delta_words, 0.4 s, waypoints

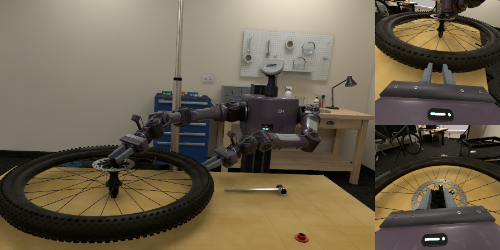R -245 340 1011, -59 40 -70, -76 -1 64, 31. L 101 402 1149, -84 37 -38, -41 0 91, 25. Camera 491, 1 20 98, 100 -5 0

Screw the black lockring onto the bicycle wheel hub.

R left 3 down 1 away 1 ccw 30 close 31 L down 1 near 2 tipaway 0
